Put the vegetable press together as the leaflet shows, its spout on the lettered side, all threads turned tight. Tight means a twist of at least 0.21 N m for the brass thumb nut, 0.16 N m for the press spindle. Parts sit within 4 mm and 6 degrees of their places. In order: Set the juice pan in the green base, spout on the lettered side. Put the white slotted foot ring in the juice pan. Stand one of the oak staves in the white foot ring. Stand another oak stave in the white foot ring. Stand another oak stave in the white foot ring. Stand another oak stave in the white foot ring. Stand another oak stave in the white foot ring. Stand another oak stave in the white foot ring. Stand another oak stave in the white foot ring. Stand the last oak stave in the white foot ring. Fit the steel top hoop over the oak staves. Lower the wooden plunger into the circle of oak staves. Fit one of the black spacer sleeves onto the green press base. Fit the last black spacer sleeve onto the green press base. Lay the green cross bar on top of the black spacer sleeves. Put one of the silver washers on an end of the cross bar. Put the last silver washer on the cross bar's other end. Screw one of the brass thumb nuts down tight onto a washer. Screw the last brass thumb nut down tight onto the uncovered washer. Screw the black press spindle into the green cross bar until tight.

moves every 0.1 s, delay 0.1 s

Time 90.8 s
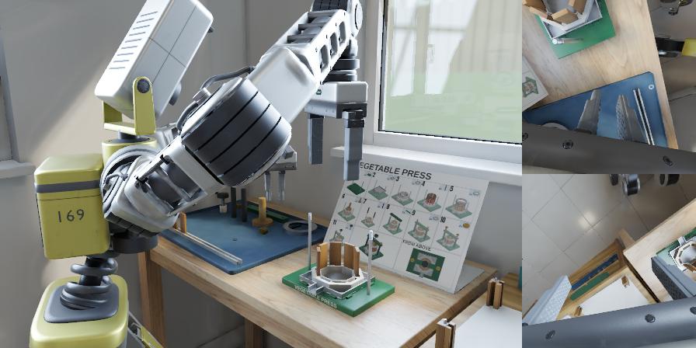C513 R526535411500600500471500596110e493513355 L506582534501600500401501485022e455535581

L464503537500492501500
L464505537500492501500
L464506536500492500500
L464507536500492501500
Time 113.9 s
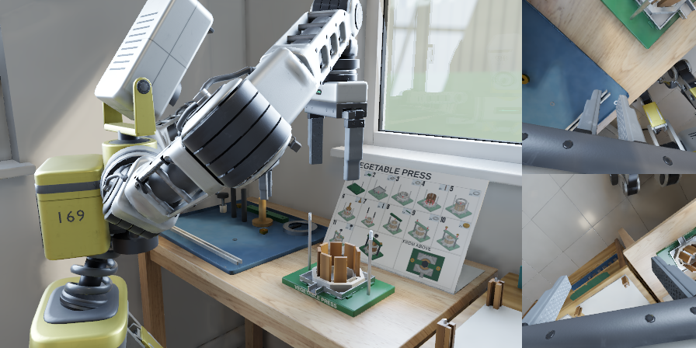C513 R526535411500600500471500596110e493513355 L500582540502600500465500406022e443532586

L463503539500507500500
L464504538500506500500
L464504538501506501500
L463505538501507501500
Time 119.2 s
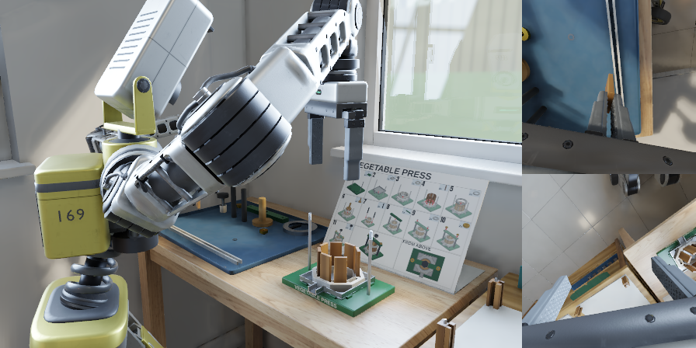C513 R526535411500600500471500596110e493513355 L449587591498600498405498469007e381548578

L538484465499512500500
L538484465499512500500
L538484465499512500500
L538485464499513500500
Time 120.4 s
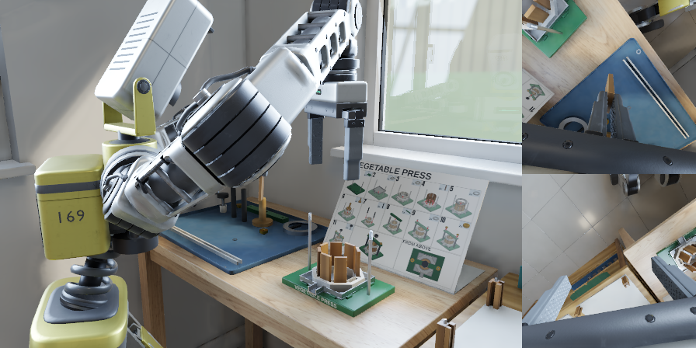C513 R526535411500600500471500596110e493513355 L501568544494600496403496526007e447535584

L539493463498513499500
L539496463498513499500
L540498464499513499500
L540500464499512499500
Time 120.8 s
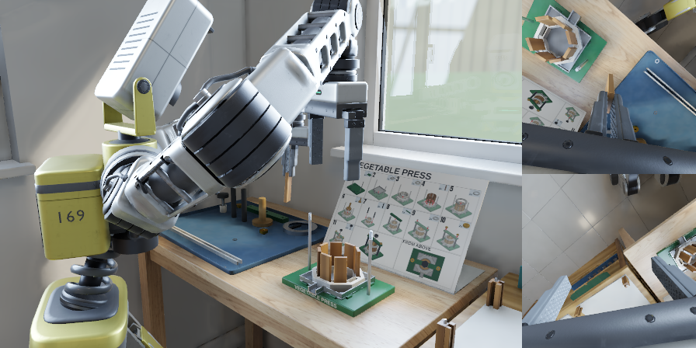C513 R526535411500600500471500596110e493513355 L519565528494600495411497545007e466529572

L540503463498512499500
L539507464498513499500
L539512465499513499500
L537519467499512499500
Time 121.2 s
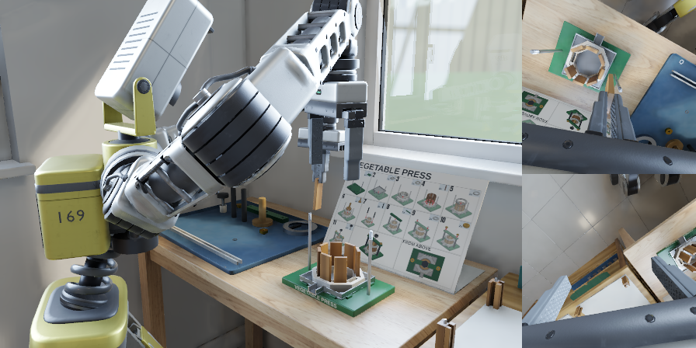C513 R526535411500600500471500596110e493513355 L537566511493600494421498561007e483528554

L534528470499510499500
L528537476499508499500
L520545484499506499500
L512549492500504499500
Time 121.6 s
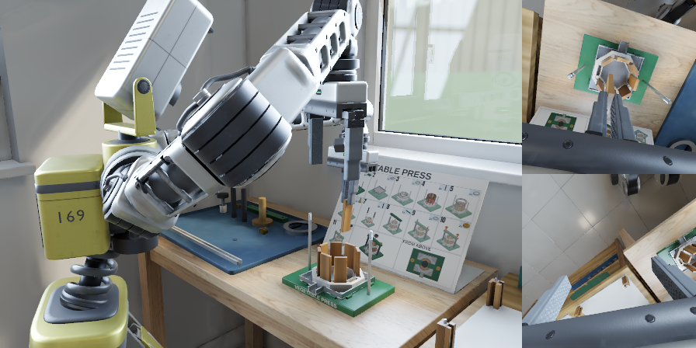C513 R526535411500600500471500596110e493513355 L552577498492599493431499573007e492534534

L505547498
L501540500
L500530501
L500519501
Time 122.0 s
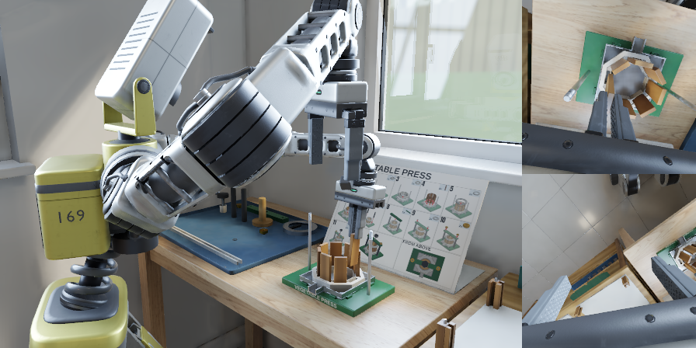C513 R526535411500600500471500596110e493513355 L555597496493600494434500575007e494544530

hold
L500501500
hold
hold
L501504500
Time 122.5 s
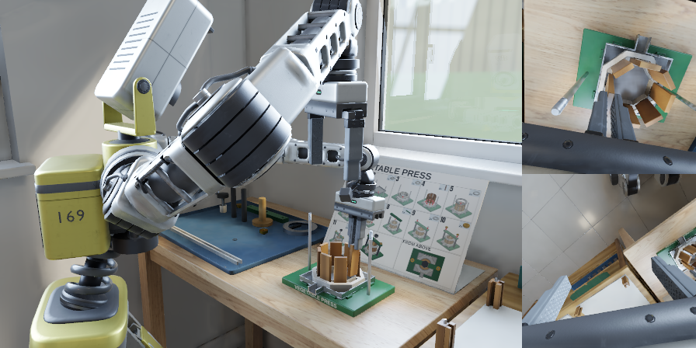C513 R526535411500600500471500596110e493513355 L555602496493600494434500575007e494547531

L501508499500499499500
L500508499
L500506500
L501504501
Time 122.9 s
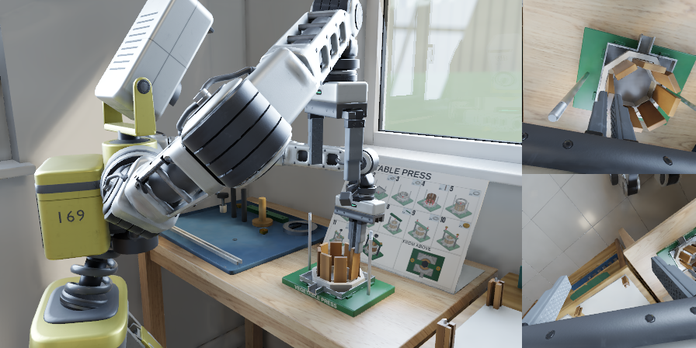C513 R526535411500600500471500596110e493513355 L555605495494600494433500575007e494548531

L501503501
L500502500501500499500
L499503499502500497500
L498504498503500496500
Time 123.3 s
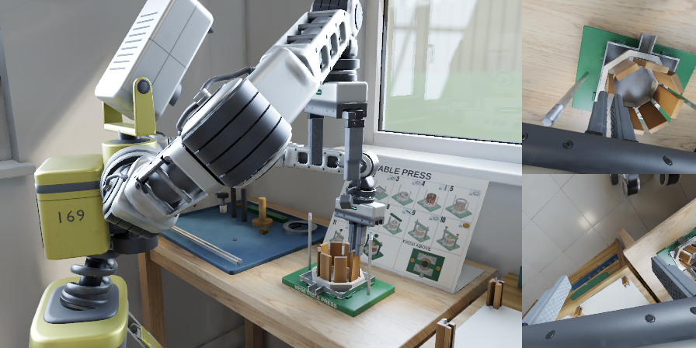C513 R526535411500600500471500596110e493513355 L555606496494600494433500575007e494548531

L497505498504500496500
L497505498503500497500
L498504499502500498500
L499503500
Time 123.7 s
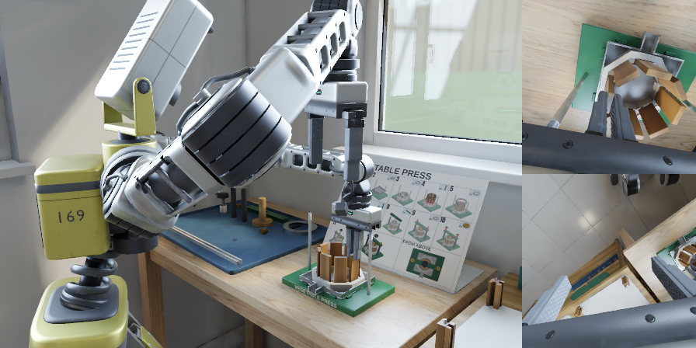C513 R526535411500600500471500596110e493513355 L554608495500600499433500575007e493549533

hold
hold
hold
L499501500500500500515
hold
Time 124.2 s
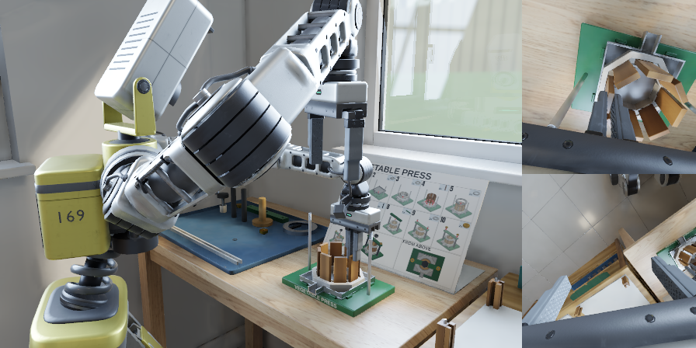C513 R526535411500600500471500596110e493513355 L554609495501600500433500575007e493549534

hold
hold
L501497500
L501486500
L500474500
